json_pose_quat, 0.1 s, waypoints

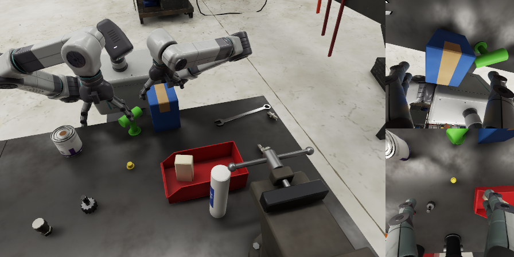R 550 -34 1151, 0 0 -100, 0 100 0, 126, tips 0 -75 146, 12 74 147, -12 74 147. L 378 161 1108, -31 -8 -95, 22 -98 0, 126, tips 0 83 141, 12 -82 142, -12 -81 142. Camera 1171 127 1674, -69 13 -71, 22 97 -3
{"right": {"position": [0.550, -0.034, 1.151], "rotation": [0.001, 0.000, -1.000, 0.001], "gripper": 0.126, "thumb": [0.000, -0.075, 0.146], "index": [0.012, 0.074, 0.147], "middle": [-0.012, 0.074, 0.147]}, "left": {"position": [0.378, 0.161, 1.108], "rotation": [0.020, 0.981, 0.109, -0.161], "gripper": 0.126, "thumb": [0.000, 0.083, 0.141], "index": [0.012, -0.082, 0.142], "middle": [-0.012, -0.081, 0.142]}}

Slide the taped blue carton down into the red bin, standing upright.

{"right": {"position": [0.551, -0.033, 1.151]}, "left": {"position": [0.332, 0.156, 1.117], "rotation": [0.004, 0.994, 0.020, -0.107], "gripper": 0.125, "middle": [-0.012, -0.082, 0.143]}}
